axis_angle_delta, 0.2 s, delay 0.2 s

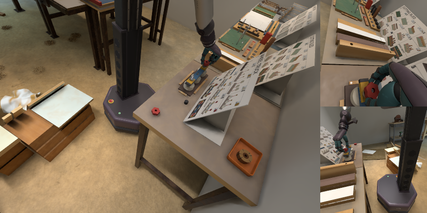R 432 190 923, -2 1 -100, 38 93 0, 31, tips 13 22 124, 24 66 125, 6 68 125, -10 43 56, -22 42 51. Base. Camera 794 -542 1412, -40 48 -78, 61 77 17

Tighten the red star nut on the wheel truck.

position: 0.2 -0.2 0.0; rotation: -0.01 -0.01 -1.00 60.6; gripper: 1.6; thumb: 0.7 2.5 -0.7; index: -0.1 -1.0 -0.3; middle: 0.0 -1.1 -0.4; ring: 0.0 -0.1 0.0; little: 0.1 -0.1 0.0
base: 0.0 0.0 0.0
